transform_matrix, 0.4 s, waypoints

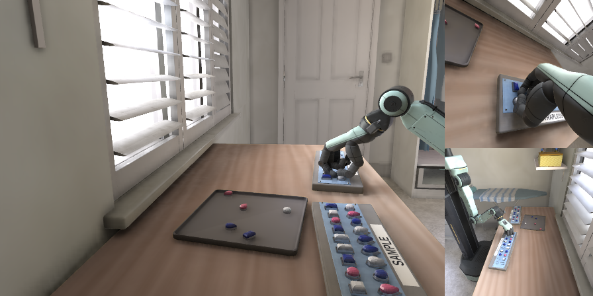R 501 -126 26, 2 0 -100, 89 -46 2, 0, tips 23 51 119, 24 69 130, 8 52 90, -14 49 80. Base. Camera 534 832 333, 31 -93 -22, -95 -31 -3
matrix: 0.464 0.886 0.025 0.501 0.886 -0.464 0.000 -0.126 0.011 0.022 -1.000 0.026; gripper: 0.000; thumb: 0.023 0.051 0.119; index: 0.024 0.069 0.130; middle: 0.008 0.052 0.090; ring: -0.014 0.049 0.080
base: 0.000 0.000 0.000

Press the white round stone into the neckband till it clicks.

matrix: 0.461 0.888 0.002 0.500 0.888 -0.461 0.002 -0.125 0.003 0.001 -1.000 0.012; gripper: 0.015; thumb: 0.022 0.026 0.136; index: 0.023 0.076 0.132; ring: -0.014 0.049 0.079
